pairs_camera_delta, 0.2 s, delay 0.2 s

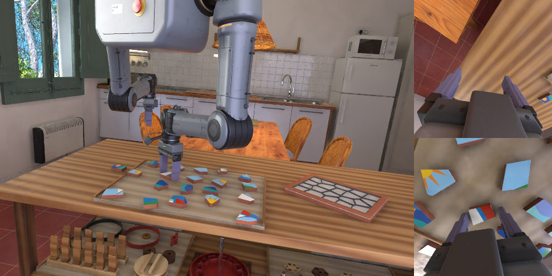R -141 132 1088, -8 97 23, 64 23 -73, 70. L -304 -84 1505, -7 97 23, 26 24 -93, 94. Base. Camera 423, 7 -97 -23

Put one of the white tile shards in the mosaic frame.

R: position x=-1 y=+0 z=+0 grip=-18 | L: position x=+0 y=+0 z=+0 | base forward=+0 left=+0 turn_left=+0.0
